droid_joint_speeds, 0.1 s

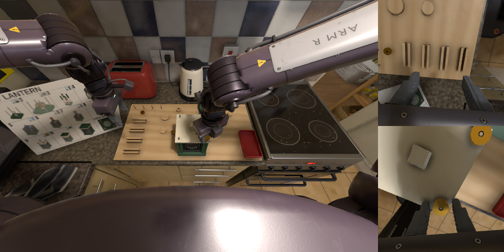R joints 133 21 -123 128 -54 22 -19, 354 -68 191, 0 0 -100, 51 -86 0, 34. L joints 141 51 -139 117 -71 23 56, 433 273 223, 0 0 -100, -100 0 0, 66. Torso joints 841. Base. Head 0 57. Camera 125 1 628, 54 0 -84, 0 -100 0

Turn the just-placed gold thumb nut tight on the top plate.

[0.20, -0.09, -0.21, 0.05, 0.30, 0.04, -1.96, 0.69, 0.00, 0.00, 0.00, 0.00, 0.00, 0.00, 0.00, 0.40, 0.000, 0.000, 0.000, 0.00, 0.00, 0.00]
